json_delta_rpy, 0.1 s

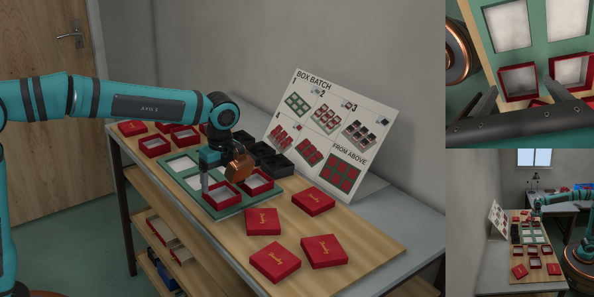R 688 21 80, 0 0 -100, 96 27 0, 93. Camera 348 -932 780, 30 81 -50, 94 -34 0

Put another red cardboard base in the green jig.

{"arm": {"position": {"x": 0.3, "y": 18.6, "z": 2.6}, "rotation": {"roll": 0.0, "pitch": 0.1, "yaw": 3.9}}}
